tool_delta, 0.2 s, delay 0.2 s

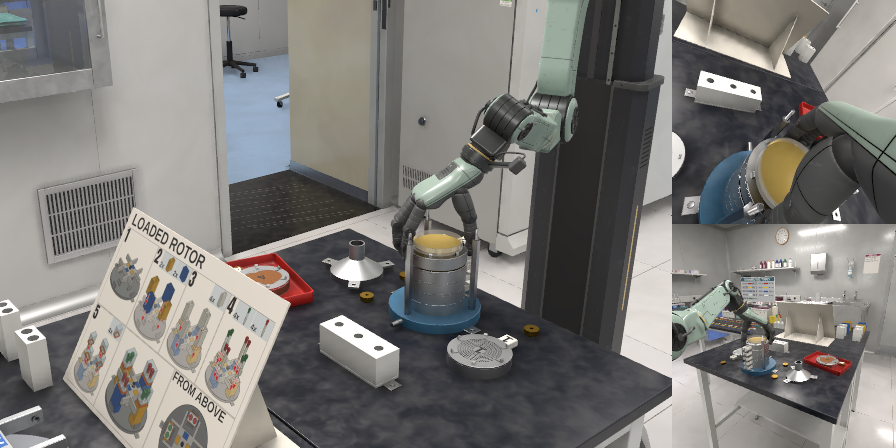R 186 617 1380, 1 100 -5, -99 1 -11, 99, tips 19 -2 149, 28 115 150, 5 117 149, -16 110 145. Base. Camera 749, 0 38 92, 100 0 0

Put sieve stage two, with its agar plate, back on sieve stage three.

R500500503500500500485t501524501i498484502m501493500r500498500 B500500500
